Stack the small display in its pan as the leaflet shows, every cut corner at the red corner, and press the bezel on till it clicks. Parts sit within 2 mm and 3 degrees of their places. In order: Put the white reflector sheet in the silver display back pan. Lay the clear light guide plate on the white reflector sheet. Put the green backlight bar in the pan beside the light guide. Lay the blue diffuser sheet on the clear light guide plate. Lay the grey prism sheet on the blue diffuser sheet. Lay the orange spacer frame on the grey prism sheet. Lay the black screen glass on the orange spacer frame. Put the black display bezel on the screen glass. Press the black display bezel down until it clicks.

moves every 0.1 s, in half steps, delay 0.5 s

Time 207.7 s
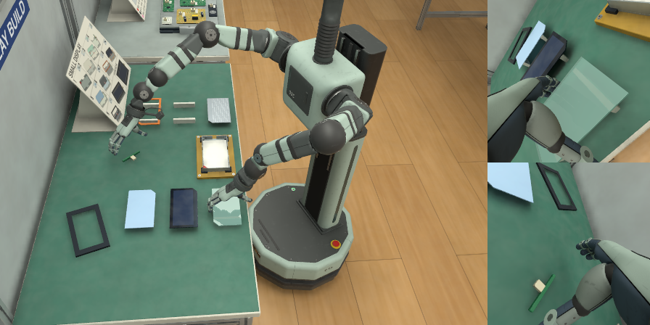C546 R410783538501600500431501427081t513473593i518606593m503607594r489607591e477705598 L501798485514599501599486510081t513527592i518394593m503394594r489393591e563696463

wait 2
Ri500499500m500499501
Rt500503503i499495504m500487503r500492503
Rt502508507i497490508m500452498r500463506
Rt501513509i496486509m501438481r501434487
Rt501514507i496486507m502447466r502438466
Rt499510504i498491504m502473470r502463460
hold
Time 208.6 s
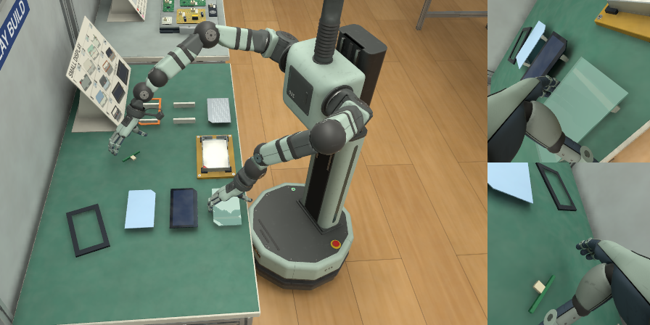C546 R410783538501600500431501427081t513473593i518606593m503606595r489607591e477705597 L501798485514599501599486510081t513527592i518394593m503394594r489393591e563696463

Rt499502501m501498494
Rm500499498r500499496
Rr500500498 Lt504496505
Lt505488509
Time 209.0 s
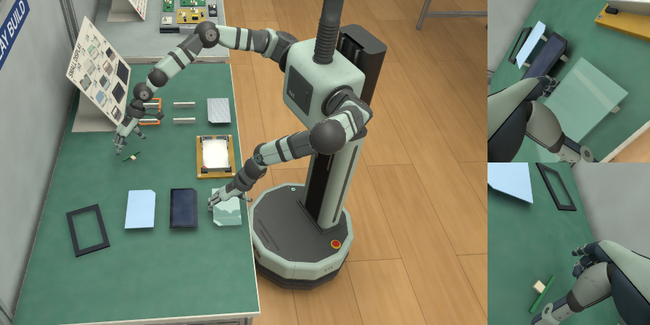C546 R410783538501600500431501427068t514486602i513591603m504541573r490538574e477705597 L501798485514599501599486510081t513527592i518394593m503394594r489393591e563696463

Lt504485509
Lt495484507
Lt493475507
Lt494473505
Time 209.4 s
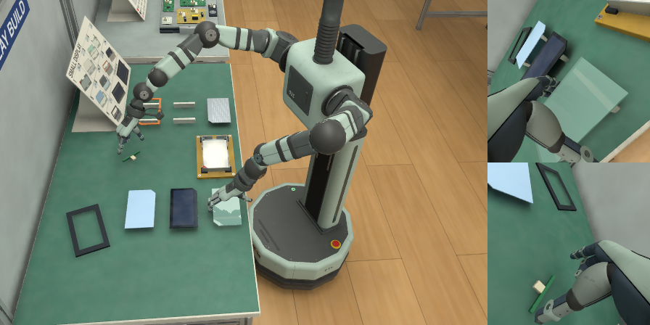C546 R410783538501600500431501427061t513489603i513589604m505537563r492534556e477705597 L501798485514599501599486510081t513527592i518394593m503394594r489393591e563696463

Lt498478503
Lt500487501
Lt503494500
Lt502495500i500503501
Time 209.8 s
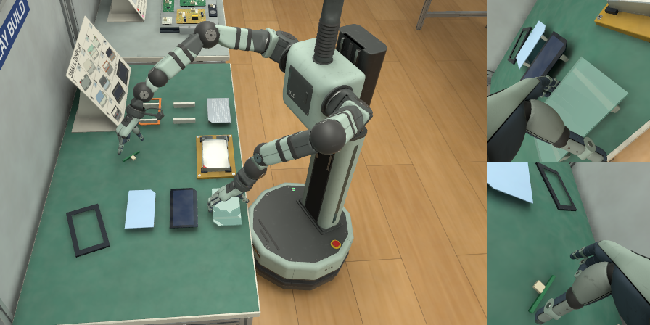C546 R410783538501600500431501427061t513489603i513589604m505536563r492534555e477705597 L501798485514599501599486510081t514512603i518394593m503394594r489393591e563696463

Lt503496501
Li500503502
hold
Lt495495500
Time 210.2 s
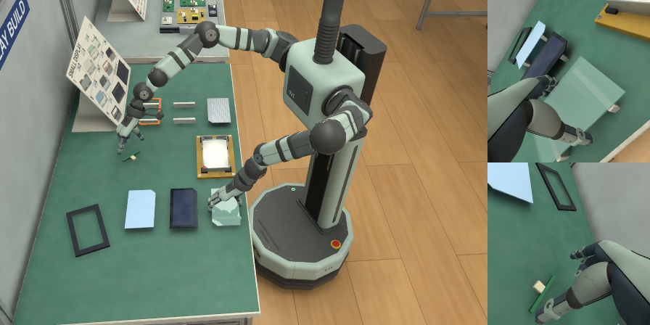C546 R410783538501600500431501427061t513489603i513589604m505536563r492534555e477705597 L501798485514599501599486510081t510492606i518392592m503393594r489392590e563696463

Lt496495500
R502498501
Lt498495499i501502501
L502494501
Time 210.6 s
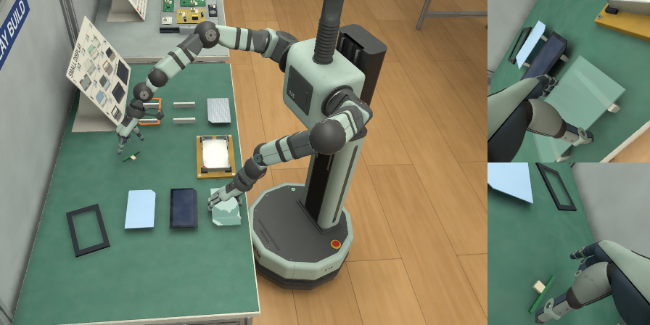C546 R410783538501600500431501427061t513489603i513589604m505536563r492534555e477705597 L501798485514599501599486510081t512493607i518392592m503393594r489393591e563696463

L502484501t498495499i500502501
L502474501
L502466501
L500470502
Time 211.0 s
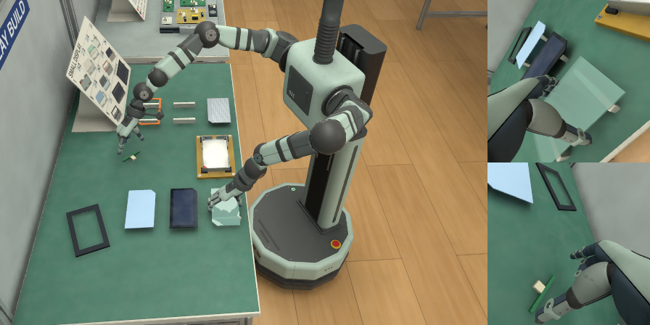C546 R410783538501600500431501427061t513489603i513589604m505536563r492534555e477705597 L501798485514599501599486510081t509492606i518392592m503393594r489392590e563696463

L500482502
hold
hold
hold
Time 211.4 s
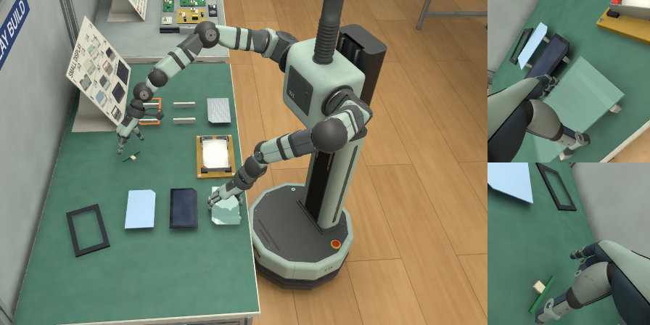C546 R410783538501600500431501427061t513489603i513589604m505536563r492534555e477705597 L501794485514599501599486510081t506492605i518393592m503393594r489392590e565693463

R502502501t500503501i500497501 L501494512
R503506503t500507501i500493501 L498492523e487500505
R503508503t500509499i500490498 L495492538
R503510503t500510494i500490493 L492496549
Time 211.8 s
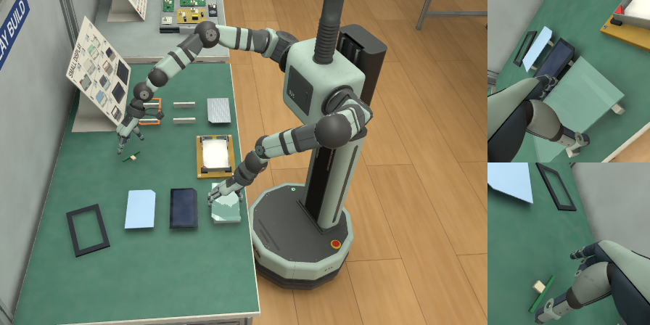C546 R410783538501600500431501427061t513489603i513589604m505536563r492534555e477705597 L501791485514599501599486510081t506492605i518393592m503393594r489392590e566692464

R502514501500502502500t500511489i500490489 L491498562498498500500
R502516501t500511488i500491489 L489498571
R502516501t500511491i500491493 L487498573
R502516501t500511495i500490496 L488498575500498500500
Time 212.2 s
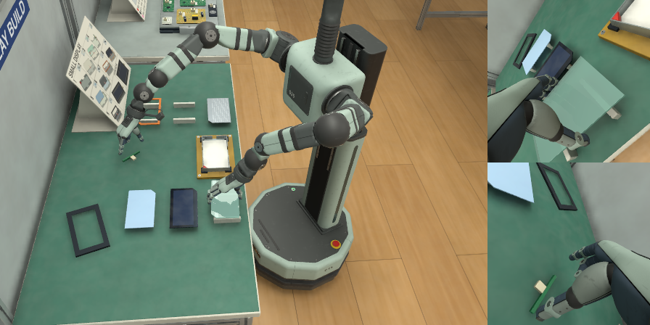C546 R410784538501600500431501427051t513496604i513582605m505536563r492534555e477705597 L500790489514599501599486510081t506492605i518393592m503393594r489392590e564691465

R502518501t500505499i500500499 L488498575
R502520501t500507498i501493498m500500498r500500499 L488498575500498500500
R504518501t500501500i500498500m500500499r500500501 L486498576e453504557
R504516501t500502500i500495501m500501500r500500501 L488498575498498500500e457506558
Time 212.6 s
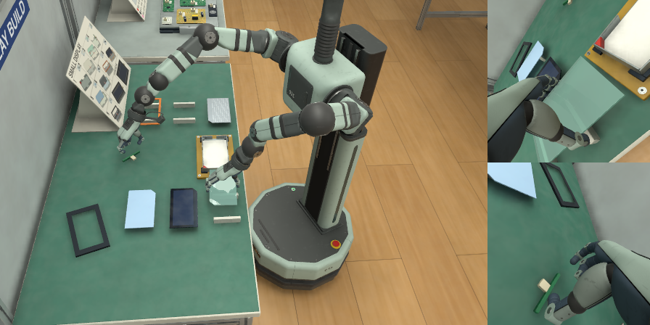C546 R410788538501600500431501428030t513509592i513569592m505536563r492534555e477707597 L498790503514599500599487511081t506492605i518393592m503393594r489392590e553688474

R504516501i500498501m500500501r500500501 L488498575
R502514501t500501499i500497499r500500499 L487500573
R502512500t501509497i502490496m500500498r500500497 L487500571
R502512500t501501500i500501500m500499500r500500499 L490500566500498500500
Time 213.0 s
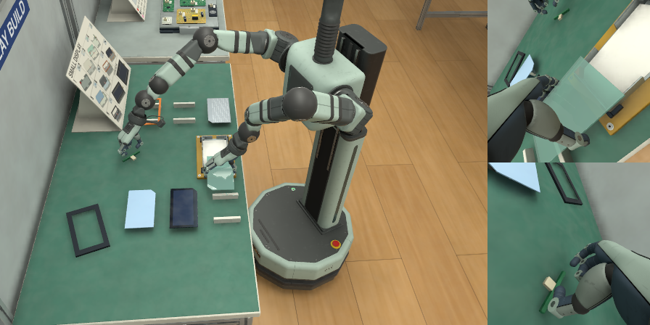C546 R410792538501600500431501428019t513517590i514562591m505537561r492534555e476710596 L494790520514599501598486512081t506492605i518393592m503393594r489392590e543687487

R504510499i499503501m500500501r500500501 L492502558
R504508501i499505502m500500501 L493506545
R504506499r500500501 L497510530500500502500
R502504500 L500512515
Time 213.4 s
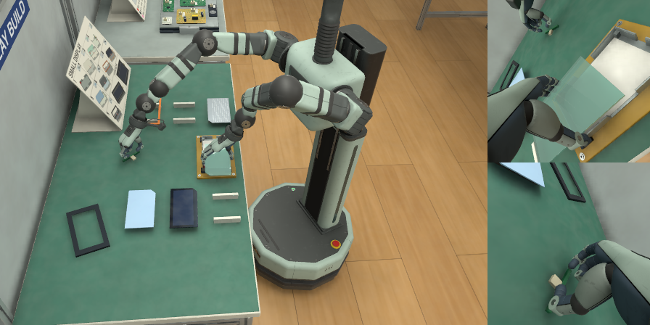C546 R410796538501600500431501428015t513519590i514558590m505537562r492534555e476713596 L491790536513599500598487513081t506492605i518393592m503393594r489392590e536688501

L501508504
hold
hold
hold
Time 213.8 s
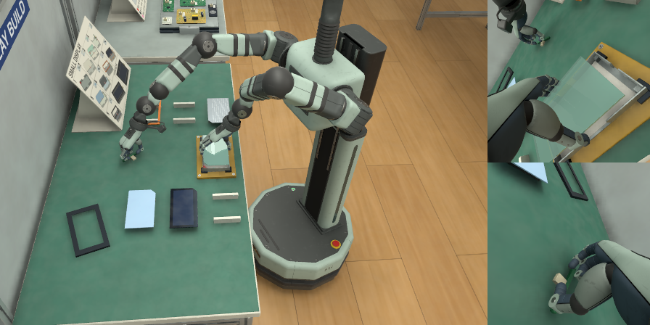C546 R410798538501600500431501428017t514519590i514560591m505537562r492534556e476714595 L490791547513599500598487514081t506492605i518393592m503393594r489392590e532690510

hold
hold
R504496501 L503498497
hold
R504498499
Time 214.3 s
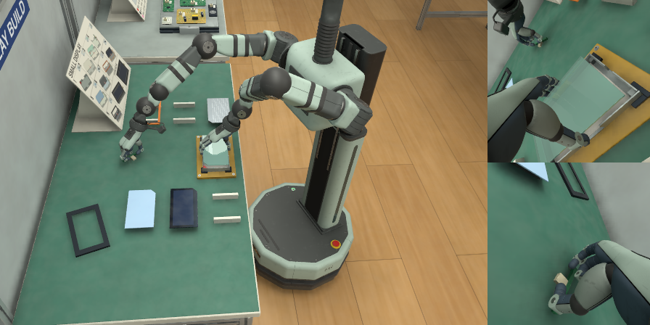C546 R410799538501600500431501428017t514519591i514560591m505537562r492534556e476715595 L489793547513599500598487514081t506492605i518393592m503393594r489392590e531691511

R504498499 L502498500
hold
L502500500
L502504501
L502508501
L502508501
L503506503500498502500
L502506501
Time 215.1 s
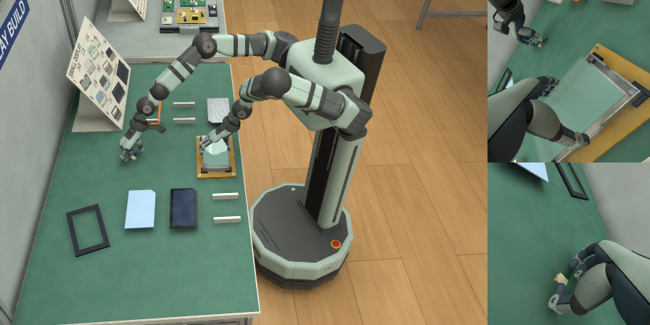C546 R410798538501600500431501428017t514519591i514560591m505537562r492534556e476714595 L489793547513599500598487514081t506492605i518393592m503393594r489392590e531691511

L502506500
L502506500
L502506500
L504506499
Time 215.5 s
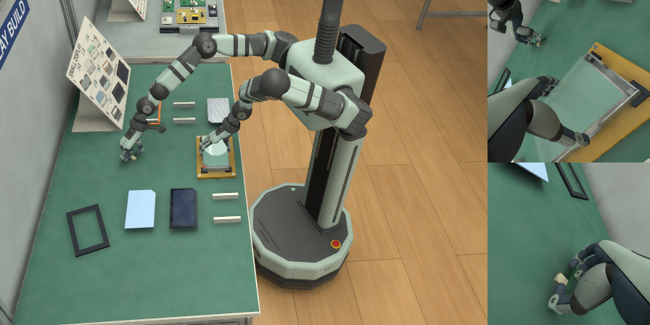C546 R410798538501600500431501428017t514519591i514560591m505537562r492534556e476714595 L489794547513599500598487514081t506492605i518393592m503393594r489392590e530692512

L504504499
L502502500
L502500500
hold
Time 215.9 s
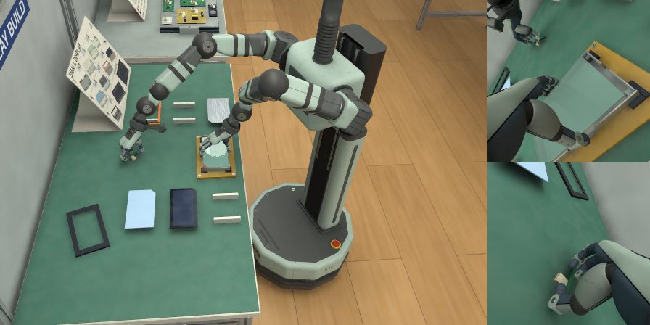C546 R410798538501600500431501428017t514519591i514560591m505537562r492534556e476714595 L489796548512599501598488515081t506492605i518393592m503393594r489392590e530693512

hold
Lt502498500i500501500
Lt499500500i500500501r500500501
Lt500501500i500499500m500499500r500499499
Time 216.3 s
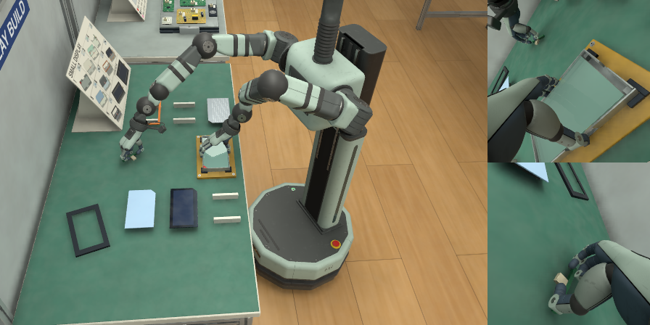C546 R410798538501600500431501428017t514519591i514560591m505537562r492534556e476714595 L489797548512599500598488514081t506492605i518393592m503393594r489392590e529694512

Lt499501500i500499499m500499499
Lt499501499i500499498m500498498r500498498
Lt498503499i500498498m500498498r500498498
Lt502514497i500499499
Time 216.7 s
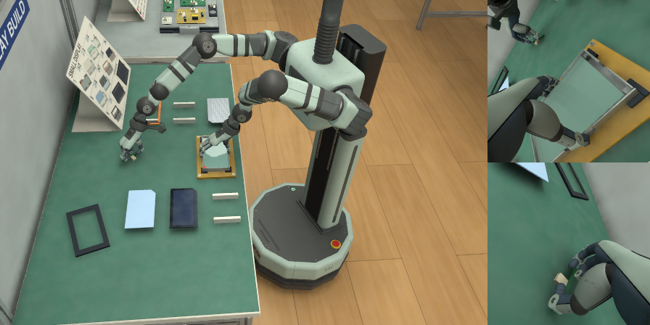C546 R410798538501600500431501428017t514519591i514560591m505537562r492534556e476714595 L489797548512599500598488514081t507493605i518392592m503393594r490392590e529694512

Lt504523494i500500501m500500501r500500499
Lt506525492i500502502m500501501r500501501
Lt505519492i500503502m500502502r500502502
Lt504512494i500503502m500503502r500503503
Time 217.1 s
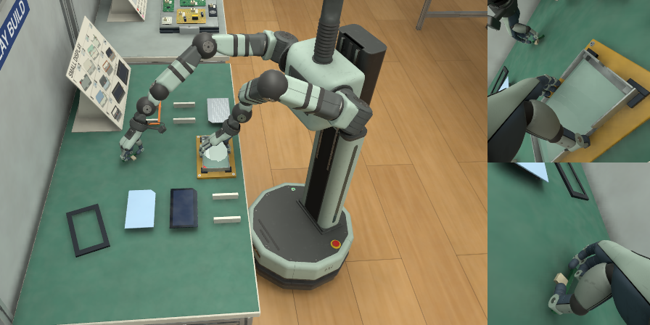C546 R410798538501600500431501428017t514519591i514560591m505537562r492534556e476714595 L489797548512599500598488514081t505494604i518391590m503391592r489390589e529694512

R502504500 L500498498t502508495m500502501
R502508500 L495498497
R502506500 L495494497
R502502500 L496490499
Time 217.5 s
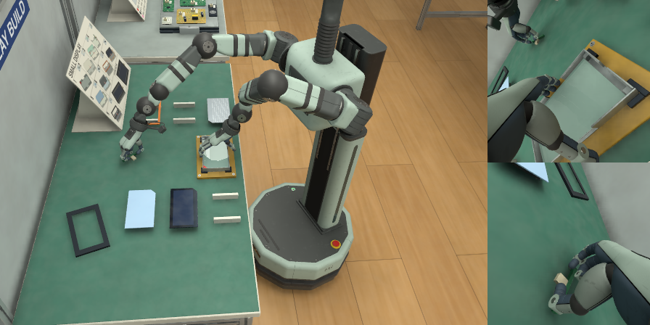C546 R410798538501600500431501428017t514519591i514560591m505537562r492534556e476714595 L489797548512599500598488515081t510519598i518392592m503391593r490391589e529694512

R504500501 L500480500
R504500501 L505470495
R504502499 L509458479500498500500
R504502499 L515452459500494500500
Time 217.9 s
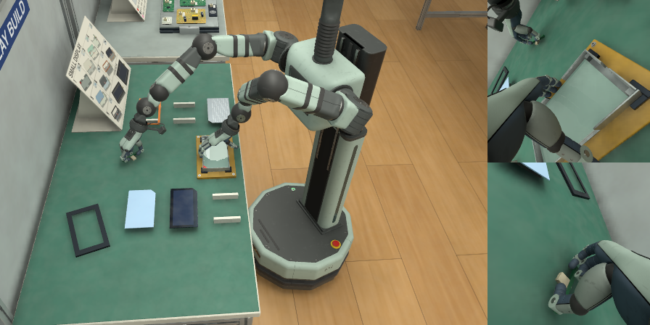C546 R410800538501600500431501428017t514519591i514560591m505537562r492534556e475716595 L488797547512599500598488515081t512527593i518394593m503393594r490393591e529694512

R504502499 L523462434500490500500e531474443
R504502499 L528478413500488500500
R502502500 L529492402500486498500
R502502500 L531496402500486498500
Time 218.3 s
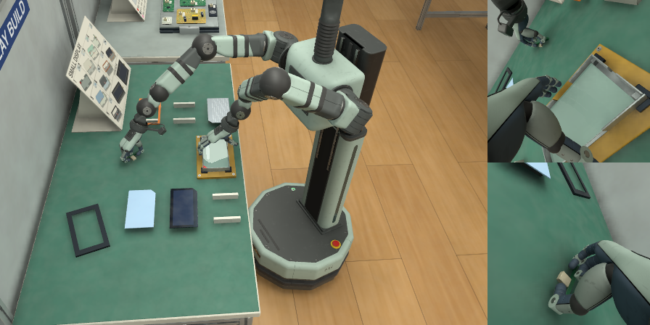C546 R410801538501600500431501428017t514519591i514560591m505537562r492534556e475716595 L488791545512599500598488515081t512527593i518394593m503393594r490393591e532689510

R502502501 L531496402500486500500
L531498403500486500500
R504500501 L529498408502486500500
L526498415500488500500e550512438
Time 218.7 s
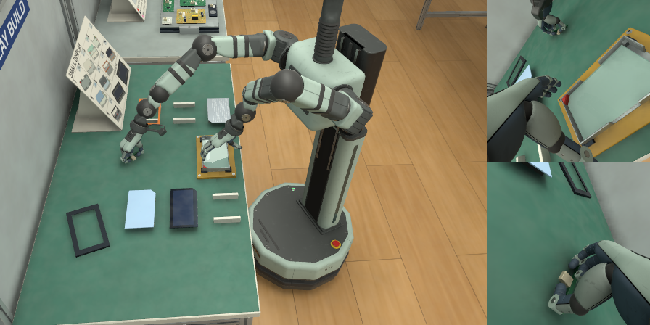C546 R410802538501600500431501428017t514519591i514560591m505537562r492534556e475717595 L493785528513599501596487524081t512527593i518394593m503393594r490393591e540684496

R502502501 L520498433500490500500
R502502501 L515500453
L508498475500496500500
Ri500501501
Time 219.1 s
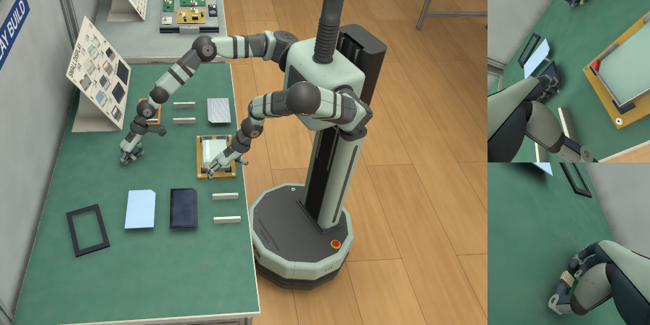C546 R410802538500600500431501428017t514519591i514560591m505537562r492534556e475717595 L499785507513599503593487534081t512527593i518394593m503393594r490393591e550683481

hold
hold
hold
hold
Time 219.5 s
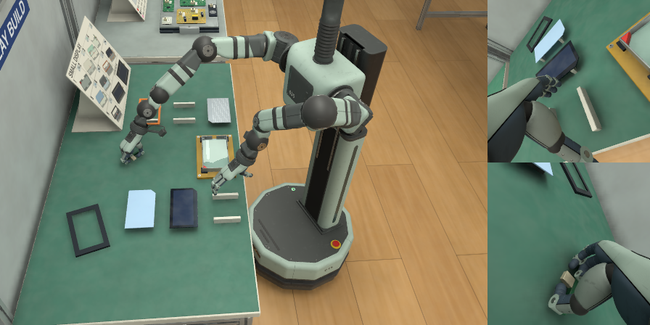C546 R410802538500600500431500428017t514519591i514560591m505537562r492534556e475718595 L502785496513599504591487538081t512527593i518394593m503393594r490393591e558685473

L500500502
hold
Ri499502501
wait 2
R502504501t500503500i500497501
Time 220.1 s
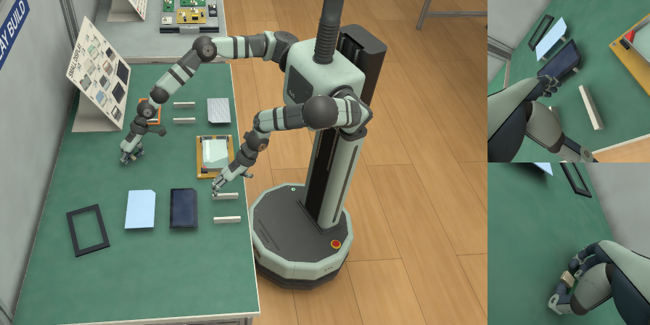C546 R410802538500600500431500428017t514519591i514560591m505537562r492534556e475718595 L502785496513599504591487539081t512527593i518394593m503393594r490393591e558685473

Rt500505500i500496501
Ri500496501
Ri500495501
Rt500502500i500495501
hold
Rt500502500i500495501
Rt500502500i500495501
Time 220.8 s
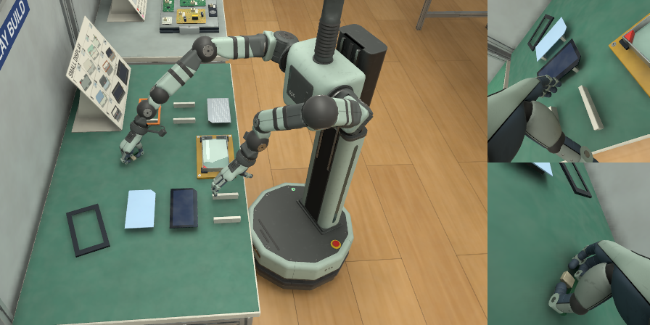C546 R410802538500600500431500428013t514522591i514557591m505537562r492534556e475718595 L502785496513599504591487539081t512527593i518394593m503393594r490393591e557685473

Rt500503500
Rt500499500i500499500
Rt500501499i500498499m500500499r500500499
Rt501504497i501496497m500500497r500500497
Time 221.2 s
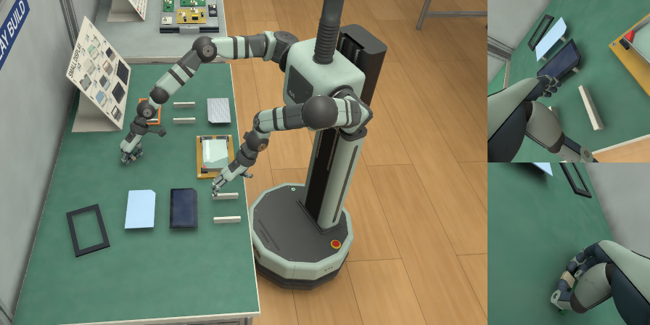C546 R410802538500600500431500428007t514524591i515552591m505537562r492534556e475718595 L502785496513599504591487539081t512527593i518394593m503393594r490393591e557685473

Rt501506497i501495497
Rm500500497
Rt501506498i501494498m500500497r500500498
Rr500500498
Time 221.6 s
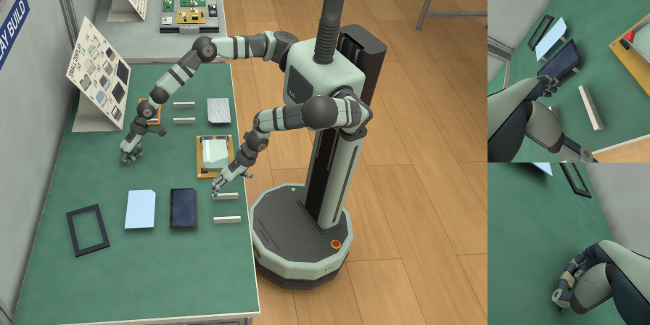C546 R410802538500600500431500428005t514525591i515550592m505537562r492534556e475718595 L502785496513599504591487539081t512527593i518394593m503393594r490393591e557685473

Rm500500497r500500498
Rt500506498r500500498
hold
R503496503m500500498r500500498
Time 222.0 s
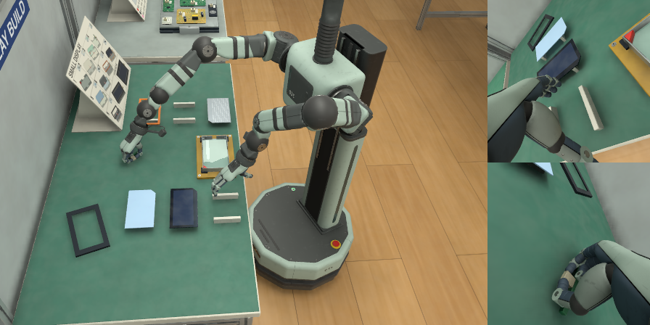C546 R410802538500600500431500428004t515526590i515549590m505537559r492534553e475718595 L502785496513599504591487539081t512527593i518394593m503393594r490393591e557685473

R502490501
R502478501
R504470501m500501499r500501498
R502468501 L502498501
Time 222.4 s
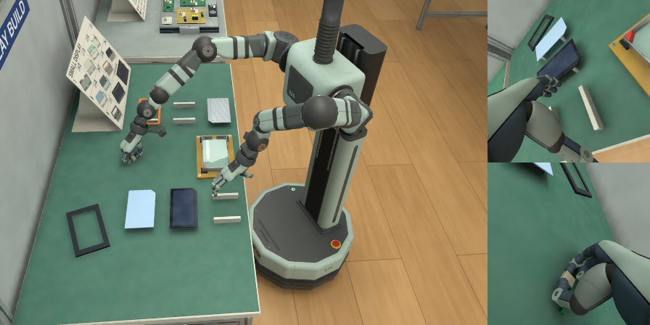C546 R410802538500600500431500428004t515526590i515549591m505537555r492534550e475718595 L502785496513599504591487539081t512527593i518394593m503393594r490393591e557685473

R502470501
R502480501
Rm500500499r500501500
hold
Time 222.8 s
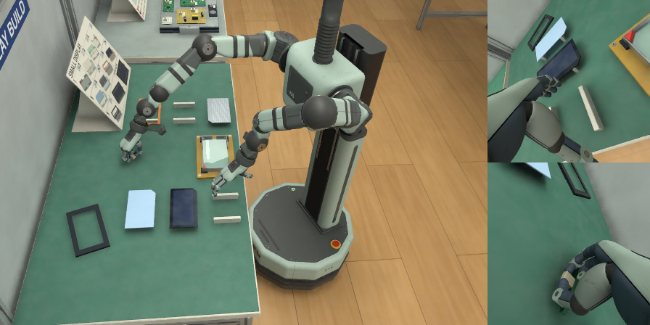C546 R410799538501600500431501428004t514526590i515549591m505537554r492534548e476715595 L502785496513599504591487539081t512527593i518394593m503393594r490393591e558685474

hold
hold
R505478503500496500500 L509498479500498500500
R509462504500492500500 L515498453500494500500
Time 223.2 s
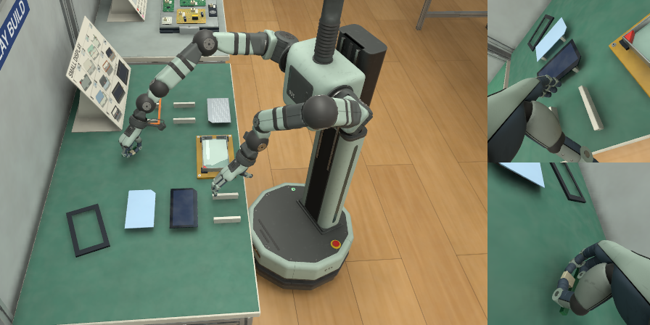C546 R410795538501600500431501428004t514526590i515549591m505538553r492536547e476712596 L502785496513599504591487539081t512527593i518394593m503393594r490393591e557685474

R523464509500482500500e498476525 L523498428500490500500
R534480514500472500500 L528498413500488500500
R539490517500464500500 L530498404500486500500
R541496516500462498500 L529498400500486500500
R542498518500462498500 L530498398500486500500e564526466
R542498518500464500500 L530496400500486500500e559526471
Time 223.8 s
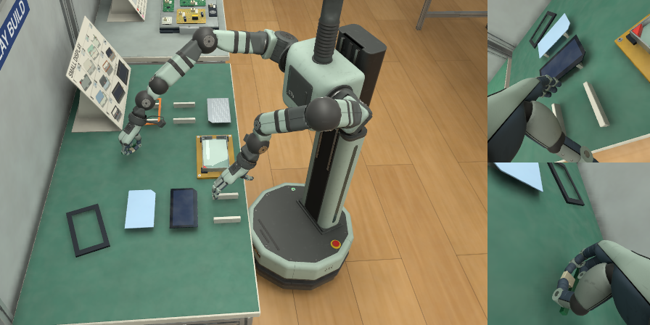C546 R412790539501600501434501425004t514526590i515549591m505538552r492536547e476707599 L504785489513599505590487541081t512527593i518394593m503393594r490393591e564686468

R542498518500462500500 L530496400500484500500e552524477
R539498517500462498500 L530496400500486500500
R540500519500462498500 L530498398500486500500
R542500518500462500500 L528496398500486500500
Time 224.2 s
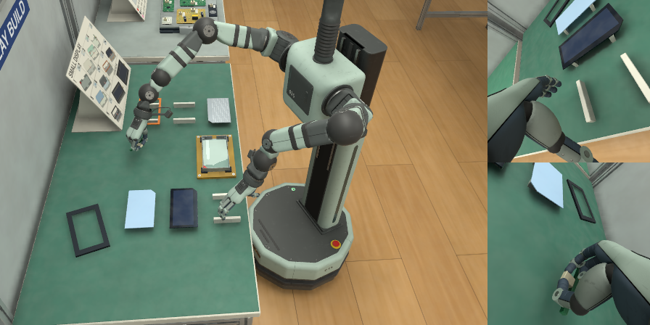C546 R420788542500600501456501410004t514526590i515549591m505538552r492536547e476704605 L509785468513599506585486550081t512527593i518394593m503393594r490393591e578690460

R540498519500464500500 L529496400500486500500
R540498519500464498500 L530496400498484500500
R539498517500462498500 L530498400498484500500
R540500519500462498500 L529498402500486500500
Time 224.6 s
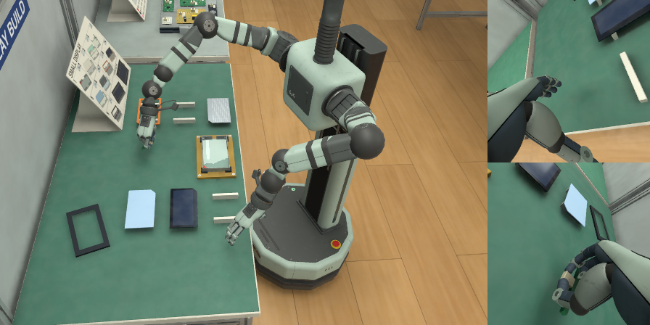C546 R428789545500600501483501401004t514526590i515549591m505538552r492536547e476702609 L516785445512599508579485559081t512527593i518394593m503393594r490393591e589695455

R542498518500462500500 L528498406500486500500
R540498519500464500500 L526496413500488500500
R542498518500464498500 L524496430500490500500
R540500519500462498500 L516496451498492500500
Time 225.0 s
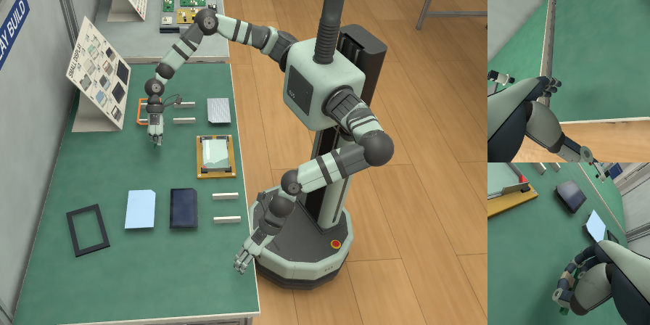C546 R437788549500600501511501401004t514526590i515549591m505538552r492536547e477700611 L522784423511599509572485568081t512527593i518394593m503393594r490393591e593698454

R540500519500462500500 L508498475
R540498519500462500500
R542498518500462498500
R540498521500464500500 L501496504
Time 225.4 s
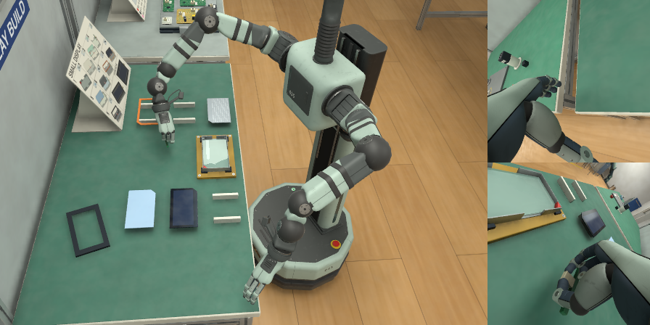C546 R445788552500600501538501408004t514526590i515549591m505538552r492536547e477698611 L527784403511599511565484574081t512527593i518394593m503393594r490393591e590701453

R540500519500464500500
R540500519500462500500
R540500519500462498500
R540498519500464498500
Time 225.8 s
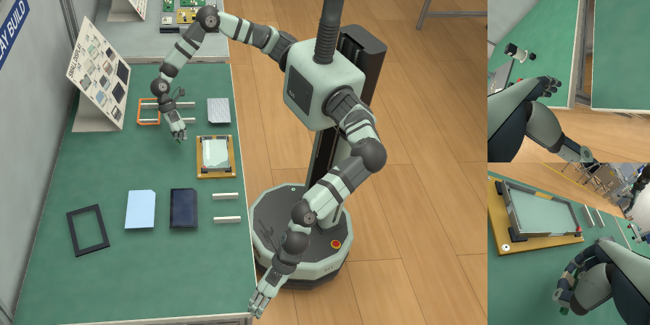C546 R454789556500600501563501422004t514526590i515549591m505538552r492536547e479696608 L529784397510599511563485576081t512527593i518394593m503393594r490393591e589702452

R540498519500464500500
R540498519500462500500
R540498519500462500500
R540498519500462500500
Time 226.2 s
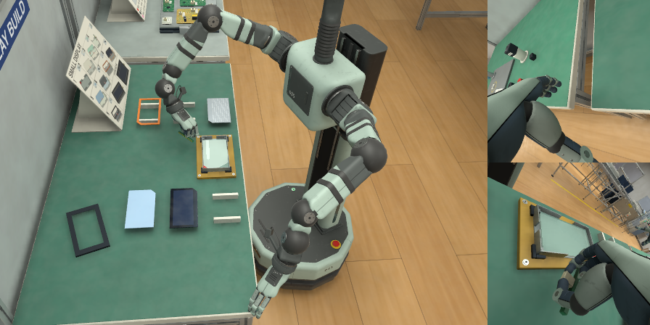C546 R463789559499600500582501443004t514526590i515549591m505538552r492536547e481693604 L529784397510599511563485576081t512527593i518394593m503393594r490393591e589702452

R540500519500464500500
R540500519500464500500
R537502517500466500500e522490466
R533504515500470500500
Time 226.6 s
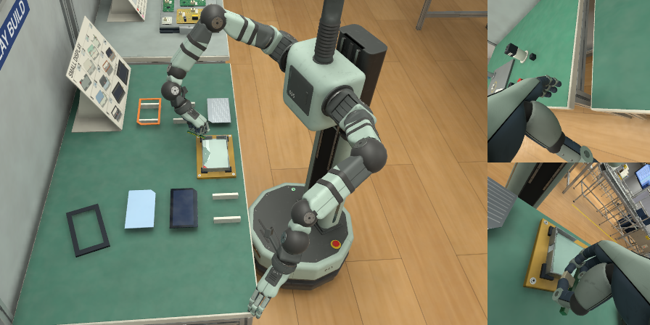C546 R471789563499600500595501468004t514526590i515549591m505538552r492536547e485689597 L529784397510599511563485576081t512527593i518394593m503393594r490393591e589702452

R524510513500478500500
R515516509500486500500
R507512504
hold
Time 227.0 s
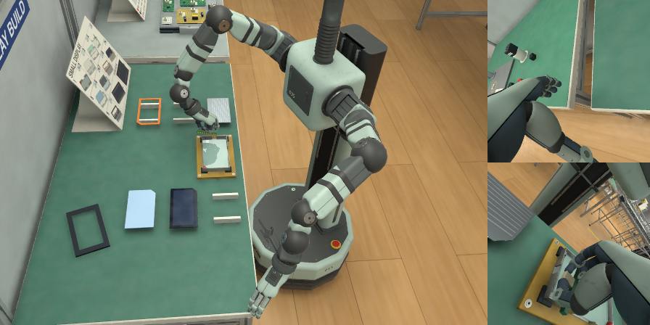C546 R480789566499600500600501495004t514526590i515549591m505538552r492536547e490686589 L529784397510599511563485576081t512527593i518394593m503393594r490393591e589702452

hold
hold
hold
hold
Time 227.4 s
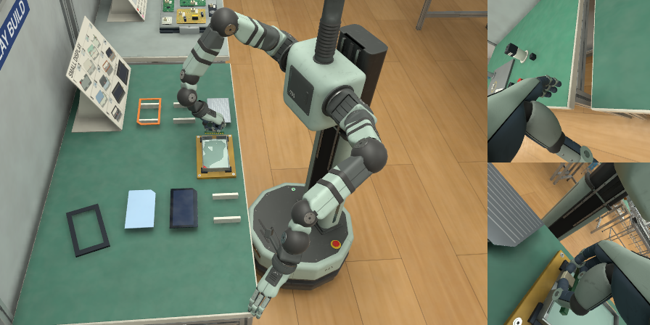C546 R484792568499600500600501510004t514526590i515549591m505538552r492536547e492686584 L529784397510599511563485576081t512527593i518394593m503393594r490393591e589702452

R499500504
hold
hold
R500500502
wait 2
